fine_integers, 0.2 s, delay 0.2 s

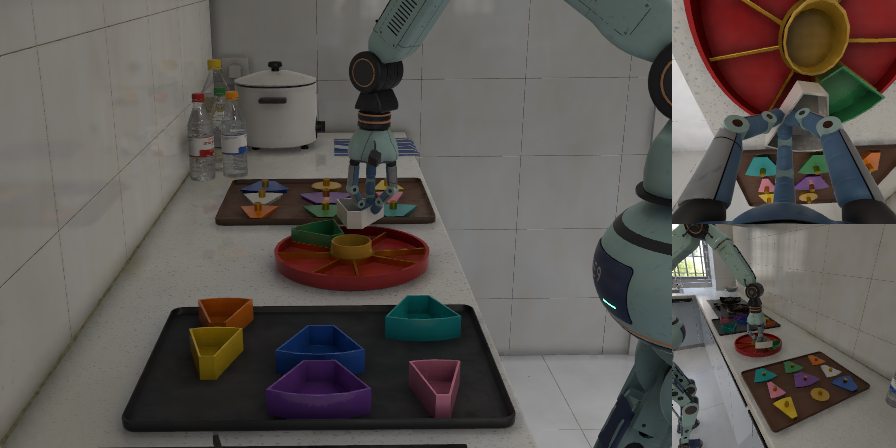R 433 -324 85, 3 -2 -100, 86 -52 4, 0, tips 0 -9 146, 5 4 144, -5 4 145. Base. Camera 502 1127 514, 0 -95 -30, -100 1 -1
43307,-32366,8493,27026,15254,288,0,0,-850,14560,542,430,14439,-464,419,14522,0,0,0

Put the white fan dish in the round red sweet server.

43068,-32432,6113,26958,15076,503,3213,0,1693,12813,-2308,-1336,11803,2471,-1466,11678,-6,-7,0
